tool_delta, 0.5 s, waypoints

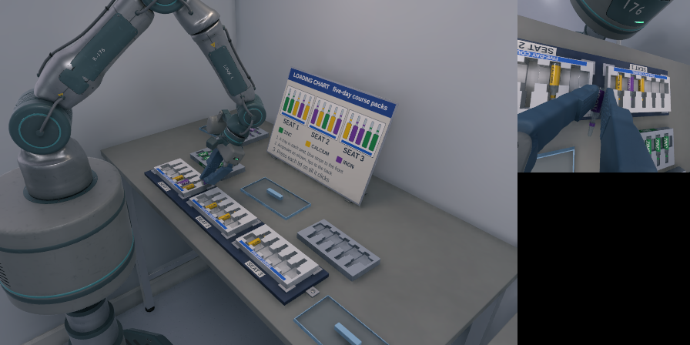R -158 646 1042, -54 84 -2, -41 -25 88, 10. Base. Camera 718, 0 52 86, 100 1 0

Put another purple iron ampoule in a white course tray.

R530455508512506483498 B500501500
